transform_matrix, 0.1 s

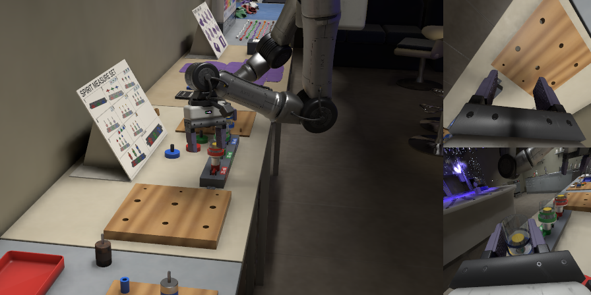R 297 -124 118, -64 76 9, 76 65 0, 40. L 288 316 179, -11 18 -98, 84 54 0, 67. Base. Camera 57 1659 701, 13 -92 -36, -99 -15 2
right matrix: 0.056 0.762 -0.645 0.297 -0.066 0.647 0.759 -0.124 0.996 0.000 0.087 0.118; gripper: 0.040
left matrix: -0.529 0.841 -0.112 0.288 0.822 0.540 0.177 0.316 0.210 0.001 -0.978 0.179; gripper: 0.067
base: 0.000 0.000 0.000

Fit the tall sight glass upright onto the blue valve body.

right matrix: 0.049 0.762 -0.646 0.296 -0.061 0.647 0.760 -0.125 0.997 0.002 0.078 0.112; gripper: 0.030
left matrix: -0.529 0.841 -0.113 0.288 0.823 0.540 0.177 0.316 0.209 0.001 -0.978 0.179
